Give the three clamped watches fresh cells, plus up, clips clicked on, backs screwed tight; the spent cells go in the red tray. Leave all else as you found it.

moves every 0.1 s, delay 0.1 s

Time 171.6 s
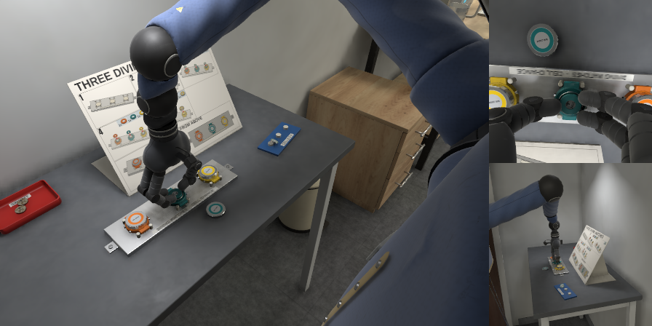C540 R456650396500600500432500427021t500476659i515520661m485520660e536522456

R499500500
R498499500
R499499499
hold
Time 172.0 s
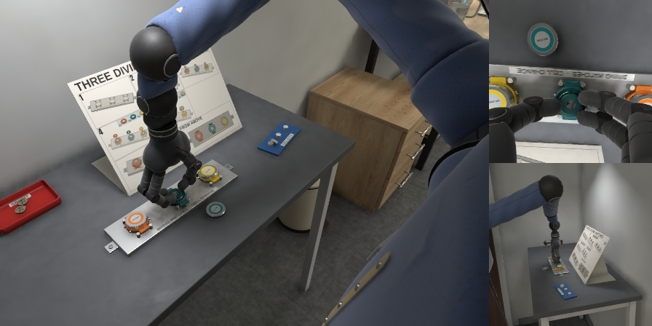C540 R456650396500600500432500427021t500476659i515520661m485520660e536523456

R500500498t500505498i500494497
hold
R500501498t500506498
hold
R500502499i500494497
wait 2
R500500499
R500499499
R500498499
hold
R500498498
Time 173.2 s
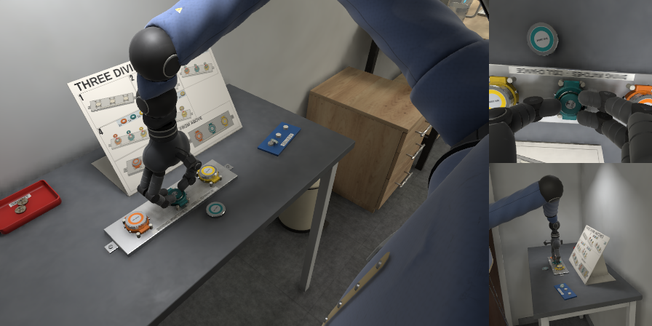C540 R456650396500600500432500427021t500476659i515520660m485520660e536523456

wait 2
Rt500503499i500497498m500497499
Rt500500499i500499500m500499500
Rt500498500i500502500m500502500
Rt500497500i500503500m500503500
R500498499t500496500i500505500m500505500
Rt500498500
hold
